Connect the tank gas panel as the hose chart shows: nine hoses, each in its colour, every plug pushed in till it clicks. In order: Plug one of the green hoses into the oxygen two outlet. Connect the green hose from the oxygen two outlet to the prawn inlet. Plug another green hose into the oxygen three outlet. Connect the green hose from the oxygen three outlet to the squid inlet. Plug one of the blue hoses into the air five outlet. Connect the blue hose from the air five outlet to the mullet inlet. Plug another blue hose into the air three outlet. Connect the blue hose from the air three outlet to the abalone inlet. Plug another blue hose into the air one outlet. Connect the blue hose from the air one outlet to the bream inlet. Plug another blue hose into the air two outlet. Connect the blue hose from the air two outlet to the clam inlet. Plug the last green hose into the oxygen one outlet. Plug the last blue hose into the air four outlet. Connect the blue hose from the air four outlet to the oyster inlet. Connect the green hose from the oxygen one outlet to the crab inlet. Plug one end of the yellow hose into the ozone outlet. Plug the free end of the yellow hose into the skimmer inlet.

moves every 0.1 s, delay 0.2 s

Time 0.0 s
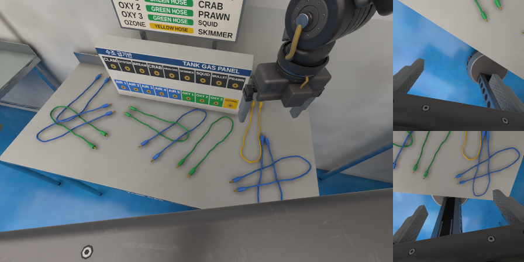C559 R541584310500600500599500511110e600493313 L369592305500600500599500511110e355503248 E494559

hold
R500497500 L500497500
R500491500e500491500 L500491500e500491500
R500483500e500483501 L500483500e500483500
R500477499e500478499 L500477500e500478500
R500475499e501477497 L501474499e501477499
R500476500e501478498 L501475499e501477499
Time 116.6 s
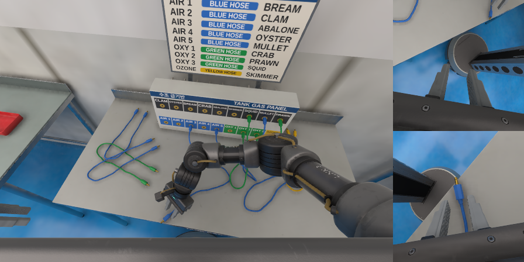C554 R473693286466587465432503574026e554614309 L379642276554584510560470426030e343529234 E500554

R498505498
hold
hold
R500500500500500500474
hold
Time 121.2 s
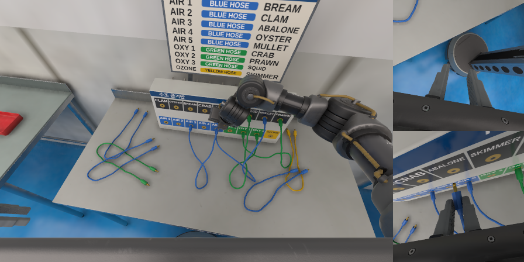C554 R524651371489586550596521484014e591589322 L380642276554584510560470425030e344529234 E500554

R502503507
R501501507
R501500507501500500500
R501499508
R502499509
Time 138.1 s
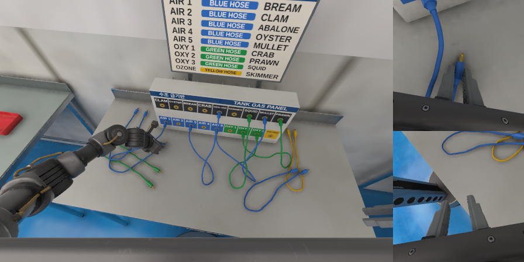C554 R622642276447584509559529575029e658533230 L457697368531587538573504431015e398619293 E500554

L484466474499495499500
L495453477498491498500e476489491
L514449489498487496500e494490506
L532451503498485494500
L544456513499484493500
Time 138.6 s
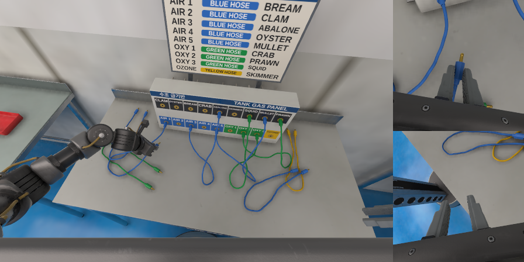C554 R622642276447584509559529575029e659533231 L455678358529587540581501441015e387616288 E500554

L548458518500484492500
L549460518501484492500
L547462518502484493500
L545467520501484495500
L541475523500485496500
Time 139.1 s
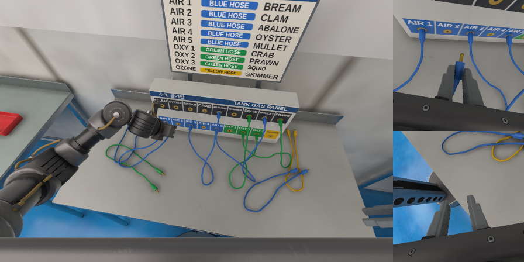C554 R622643276447584509559529575029e659533230 L479655366527582550594488468015e407615302 E500554

L529491523499489499500
L515504519499494501500
L505505511
L500502503
hold
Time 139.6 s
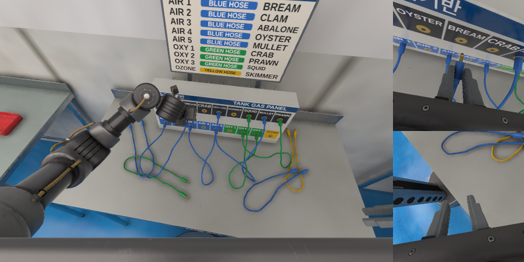C554 R621643276446584509559530575029e658533230 L492651376520583553598486485015e423611310 E500554

hold
hold
hold
hold
L500500500
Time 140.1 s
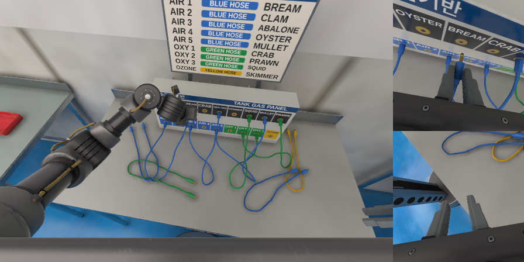C554 R622643276447584509559530575029e658533230 L492651376520582553598486484015e423611311 E500554

hold
L501500500
hold
hold
hold
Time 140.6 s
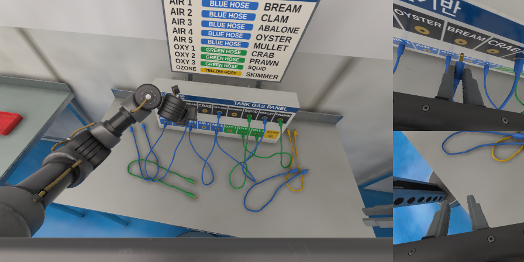C554 R622643276447584509559529575029e658533230 L492651376520582553598486484015e424611311 E500554

L498502502
L497504505
L498504506
L500503506
L501501507
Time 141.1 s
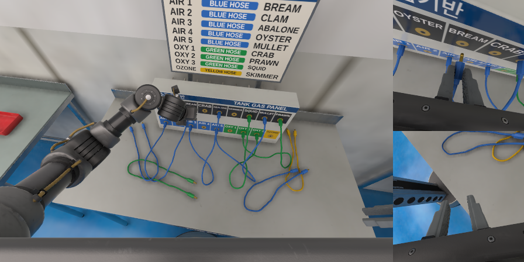C554 R622643276447584509559529575029e659533230 L492652378520582553598486484015e423611311 E500554

L501500508
L502499508
L501500508
L501500509
L502499511
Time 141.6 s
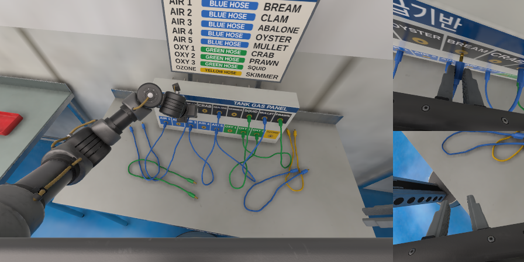C554 R622643276447584509559529575029e658533230 L492653382520583553598486484015e424609312 E500554

L503499512
L503499513
L503499513
R501501502 L504499514
L504499511
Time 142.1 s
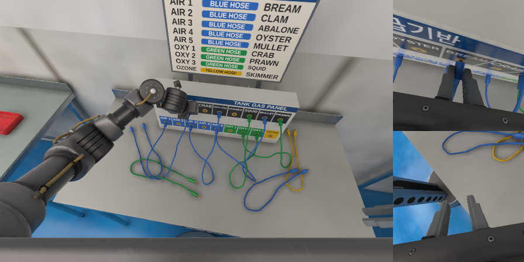C554 R622643277447584510559529575029e659533231 L493653387520583552598486484015e427607316 E500554

hold
hold
hold
L502499504
L501499499
L500499498
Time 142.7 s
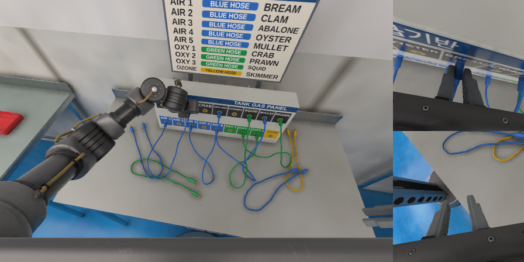C554 R622642276447584510559529575029e659533231 L493653387520584551598487484015e427607316 E500554

R500500500
hold
hold
R500500500 L500500500
hold
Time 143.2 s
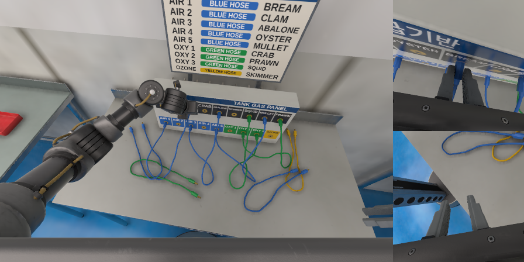C554 R622643276447584509559529575029e659533230 L493653386520583553598486484015e426608314 E500554

hold
hold
L500500499500500500515
hold
hold
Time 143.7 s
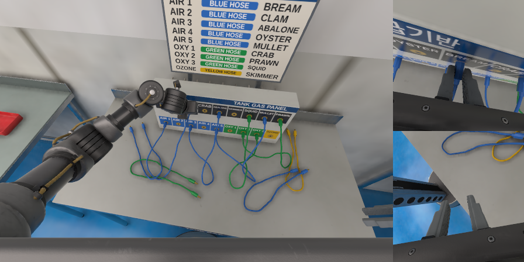C554 R622643276447584509559529575029e658533230 L493653386520582553598486484015e425608313 E500554

hold
L499499500
L493490496500499499500
L485479491500498498500
L468487493499493499500
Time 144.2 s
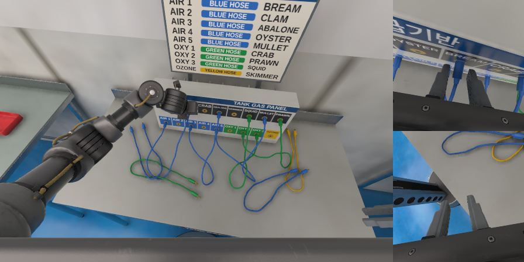C554 R622643276447584509559529575029e658533230 L492652385520582553598486484030e424608313 E500554

L449505499499488501500
L441521503499485503500
L439527506498484503500e471504488
L440530508497484503500
L442530508498484504500
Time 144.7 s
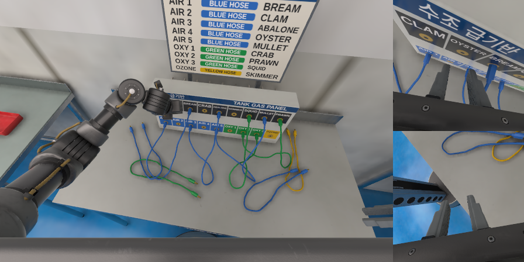C554 R622643276447584509559529575029e659533230 L470653384509583555599487503030e412611308 E500554

L443532507498484504500
L445534507497484504500
L453538509497486503500e494497500
L464542511497489503500e503496505
L479537511497493502500
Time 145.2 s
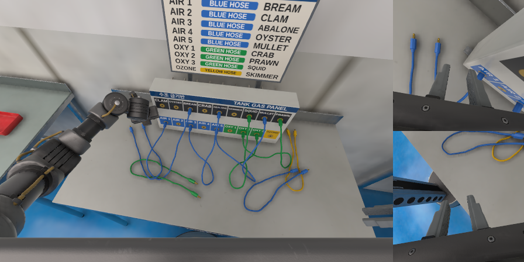C554 R622643276447584509559529575029e659533230 L436674389487586548593495535030e403611304 E500554

L492528509498496501500
L498515505
L501505501
hold
hold
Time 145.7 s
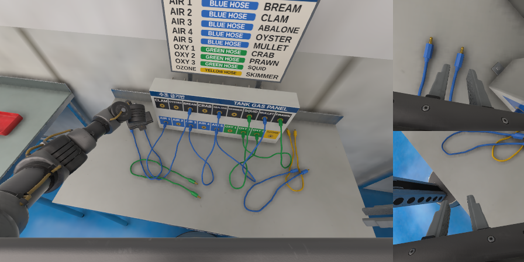C554 R622643276447584509559530575029e658533230 L430686392481588544590498543030e408611306 E500554

L499513506500502501496
L498525512501504501500
L498523512501503501500
L497516508
L498509504
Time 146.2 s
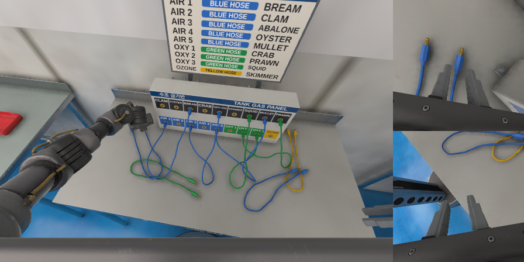C554 R622643276447584509559529575029e659533230 L429693396482587545592499539026e414611309 E500554

L499505502
hold
hold
hold
L500500500500501500474
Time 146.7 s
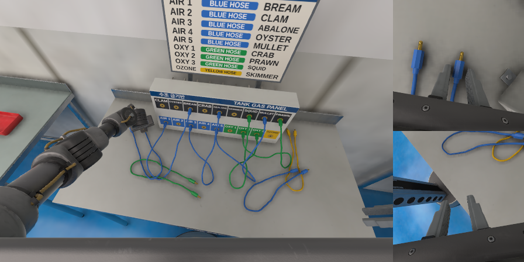C554 R622643276447584509559529575029e659533230 L428697398482587546592499539026e418610310 E500554

hold
hold
hold
hold
hold
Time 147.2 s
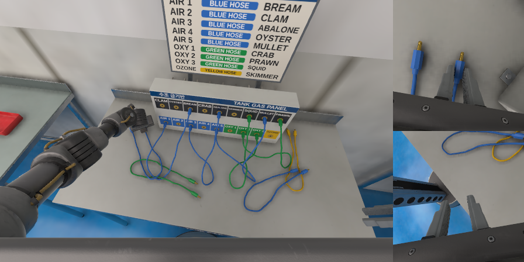C554 R622643276447584509559529575029e659533230 L428697398482587546592499538014e418610310 E500554

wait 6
L502485498500501500500
L507470495500503499500
L520465488500509497500e470497492
L535468480500515496500e474499491
L546477473501518496500e482505488
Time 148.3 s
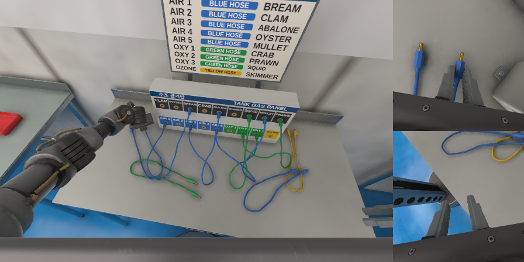C554 R622643276447584509559530575029e658533230 L431689396485587547594498535014e408610307 E500554

L552487470502518495500e490509487
L555492469502518495500e496510489
R500500500 L556494469501518495500e501509492
L554496477500517495500e509506498
L549499486499515495500e515503504
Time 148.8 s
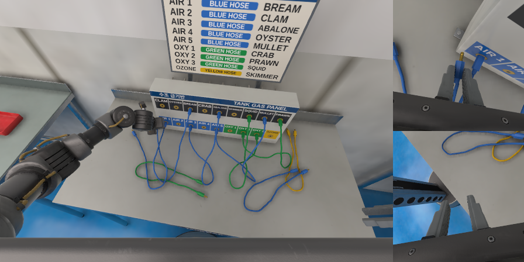C554 R622643276447584509559529575029e658533230 L457679381508586551599490503014e403614302 E500554

L532506500499509497500
L516512509500504499500
L506510508
hold
hold
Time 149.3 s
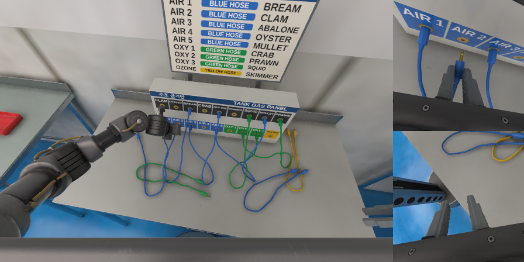C554 R622643276447584509559530575029e658533230 L475682379521585548598484485014e411615304 E500554

hold
hold
hold
hold
hold
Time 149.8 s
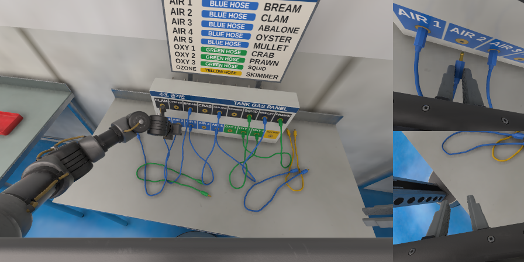C554 R622643276447584509559529575029e658533230 L476682379521585548598484485014e411615304 E500554

hold
hold
hold
hold
L499503502499500500500
L499505504
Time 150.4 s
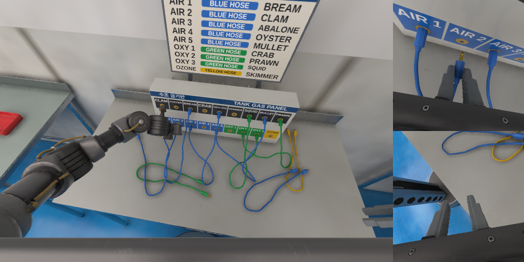C554 R622643276447584509559529575029e658533230 L476682379521585548598484485014e411615304 E500554

L500504505
L500502506
L501501506
L501500507
L501500508
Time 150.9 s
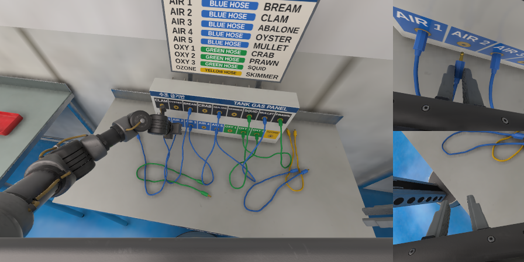C554 R622643276447584509559529575029e658533230 L475684382521585547598484485014e414614306 E500554

L501500509
L502500510
L502499510
L502499512
L502499513
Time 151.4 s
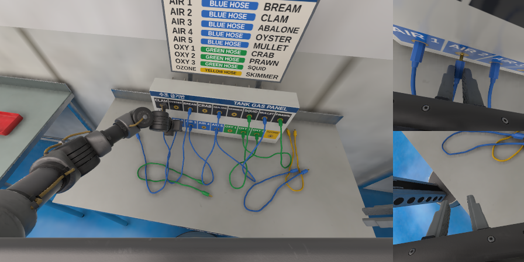C554 R622643276447584509559529575029e659533230 L476684386521586547598484485014e417613308 E500554

L503499514501500499500
L503499515
L503499514
R501501502
hold
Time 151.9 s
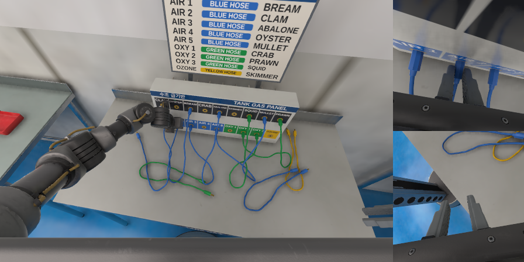C554 R622643277447584510559529575029e659533231 L477684389522587545597484484014e421611311 E500554

hold
L501499505
L500499499
L500500498
R499500501 L500500498
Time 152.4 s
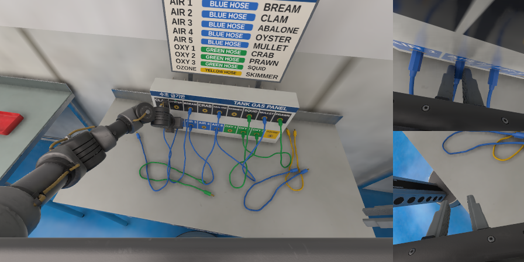C554 R622643276447584509559529575029e659533230 L476684389522586546597484484014e419612309 E500554

hold
hold
L500500500
hold
hold
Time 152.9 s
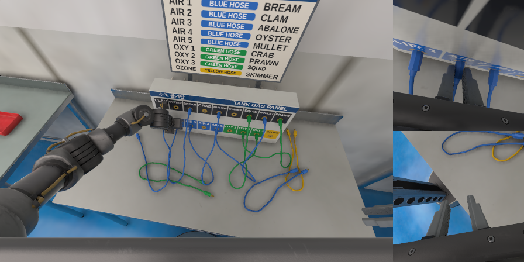C554 R622643276447584509559529575029e658533230 L476684388522585547597484485014e418612308 E500554

hold
L500500499500500500516
hold
R500499499
hold
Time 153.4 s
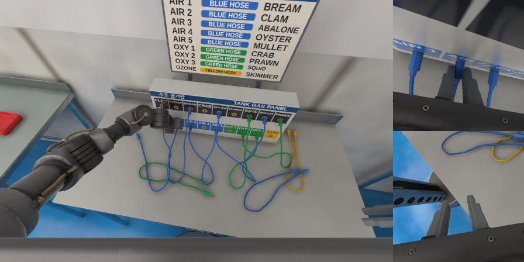C554 R621643276447584509559529575029e658533230 L476684388522585547597483484021e418612308 E500554

L499499500
L496491494500498500500
L491481487499496501500
L475482482499490503500
L458488481500483506500
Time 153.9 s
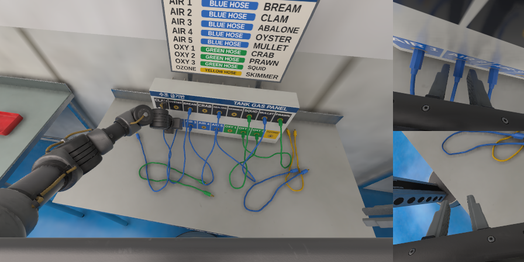C554 R621643276447584509559530575029e658533230 L474680385520586547598484487030e414613307 E500554

L446495483500480507500
L441498488500479507500e477503486
L439502491500478508500e480502488
L439504492499479508500e484503488
L444510494498480506500e488503490
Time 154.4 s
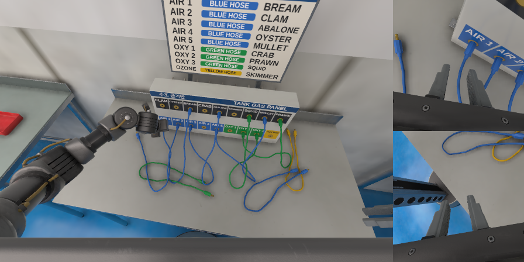C554 R622643276447584509559529575029e659533230 L450677378496586550598494519030e402616299 E500554

R500500500 L453516497498482503500e492501494
L468519501499488500500
L487519504499494498500
L496514504
L500505502500499499500
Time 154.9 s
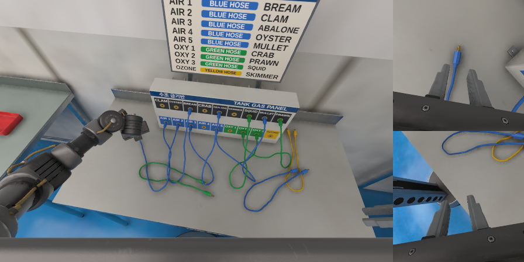C554 R622643276447584509559529575029e659533230 L426684376477587543588500547030e398616296 E500554

hold
hold
L498513505500501501496
L496525510
L495524510501501501500
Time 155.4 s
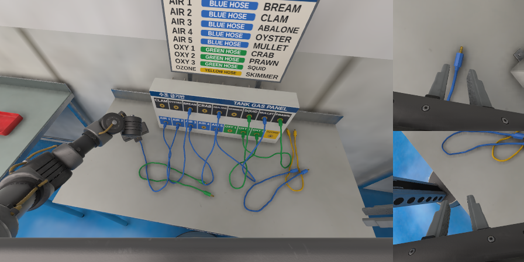C554 R622643276447584509559529575029e658533230 L426687377477587543588499548030e399616297 E500554

L496516508
L498509505
L499505502
hold
hold
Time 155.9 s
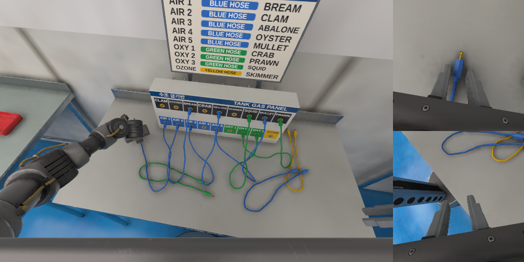C554 R622643276447584509559529575029e658533230 L424697381476587543588500547026e402616299 E500554

L499500500
L499500500500500500474
hold
hold
hold
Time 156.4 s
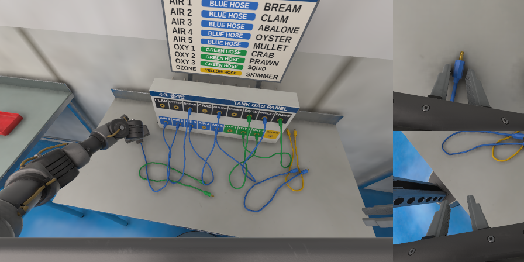C554 R622643276447584509559529575029e658533230 L424697381476587544588500547025e402616299 E500554

hold
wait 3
L502485499500502500500
L505468498501504499500e484493498
L512455497502510498500e479490497
L521448497503516497500e480490497
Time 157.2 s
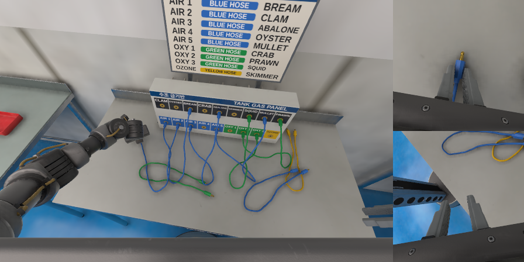C554 R622643276447584509559530575029e658533230 L425693381477587544589500545015e399615298 E500554

L531447497502519496500e488491501
L538450497502520496500e497491507
L542452497501520497500e504490513
L543454497501520497500e509488517
L543456498500520497500
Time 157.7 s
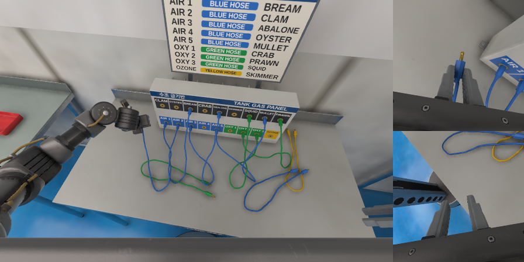C554 R622643276447584509559529575029e659533230 L440666379498585552599493516015e394610300 E500554

L539463499499518498500e513480523
L528483505498513499500e510480521
L517502511498507501500e509489513
L508507509499503501500
hold
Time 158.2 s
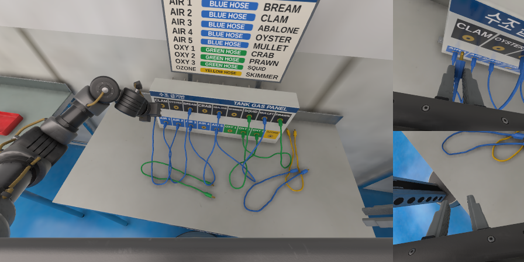C554 R622643276447584509559529575029e658533230 L458650380516585550599490486015e399602310 E500554

hold
L500499499
R500500499
hold
L500501502
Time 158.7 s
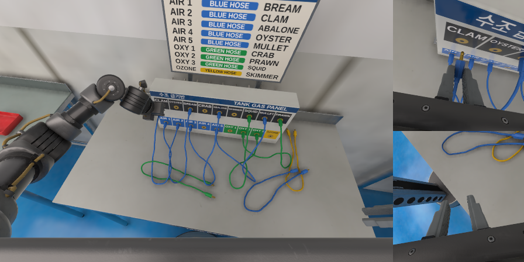C554 R622643276447584509559529575029e659533230 L460651381516586549598491484015e400602310 E500554

L499503503
L498504504
L499503505
L500502506
L501500507
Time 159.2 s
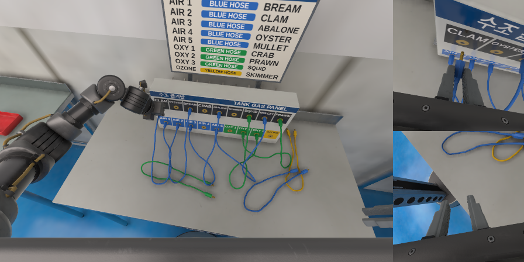C554 R622643276447584509559529575029e658533230 L459653383516586549598491485015e400602310 E500554

L501500508
L502500509
L501500509
L501499509
L503499511
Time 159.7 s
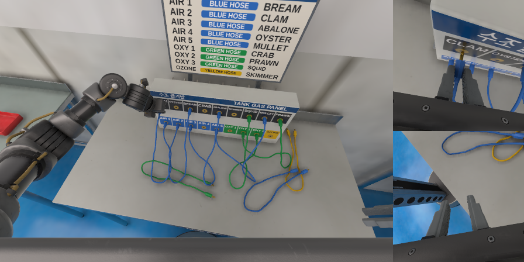C554 R622643276447584509559529575029e658533230 L460653387516586549598491485015e403601312 E500554

L504499514
L504499513
L504499515
R501501502 L504499514
hold
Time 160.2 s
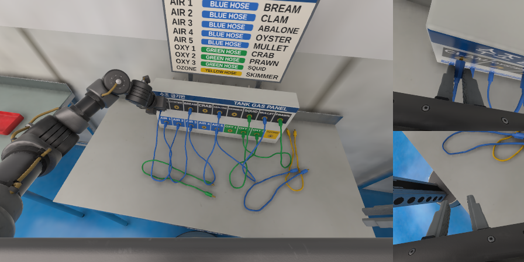C554 R622643277447584510559529575029e659533231 L461653392515587547598491484015e406599316 E500554

hold
L504499512503500498500
hold
L504499512
R501501504 L503499508
